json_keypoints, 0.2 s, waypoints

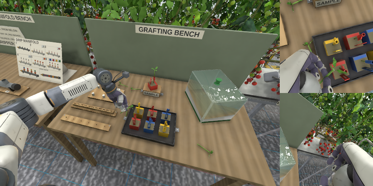R 550 -376 344, 35 -19 -92, 81 -43 40, 16, tips 17 25 107, 17 69 108, 6 43 74, -10 40 66, -22 39 60. L 505 195 116, -56 -49 -67, -75 -3 66, 0, tips 18 -37 106, 19 -53 107, 6 -44 68, -10 -41 61, -21 -40 55. Base. Head 15 45. Camera 129 21 665, 68 18 -71, 26 -97 0
{"right": {"points": [507.7, -352.8, 454.2, 535.1, -367.9, 336.9, 564.0, -383.4, 351.1], "thumb": [17.2, 25.2, 106.7], "index": [17.0, 68.6, 108.1], "middle": [6.0, 43.4, 73.8], "ring": [-10.0, 40.4, 66.2], "little": [-21.7, 39.1, 59.8]}, "left": {"points": [573.1, 253.7, 195.7, 497.9, 194.6, 122.5, 513.0, 195.2, 109.3], "thumb": [17.7, -36.7, 105.9], "index": [19.0, -53.2, 107.3], "middle": [6.3, -43.8, 68.2], "ring": [-9.5, -41.2, 61.0], "little": [-21.0, -40.3, 54.8]}, "base": [0.0, 0.0, 0.000], "head": [0.258, 0.784]}

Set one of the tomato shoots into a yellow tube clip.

{"right": {"points": [507.3, -354.2, 453.9, 534.5, -368.8, 336.6, 563.1, -384.1, 350.4], "thumb": [17.1, 24.7, 107.7], "index": [16.8, 69.2, 107.8], "middle": [6.0, 43.4, 73.9], "ring": [-10.0, 40.4, 66.3], "little": [-21.4, 39.1, 59.8]}, "left": {"points": [601.8, 258.7, 202.3, 540.9, 167.0, 153.5, 558.5, 161.7, 145.6], "thumb": [17.4, -38.0, 105.3], "index": [18.8, -52.2, 106.8], "middle": [6.2, -43.7, 68.7], "ring": [-9.6, -41.3, 61.0], "little": [-21.5, -40.3, 55.5]}, "base": [0.0, 0.6, 0.000]}
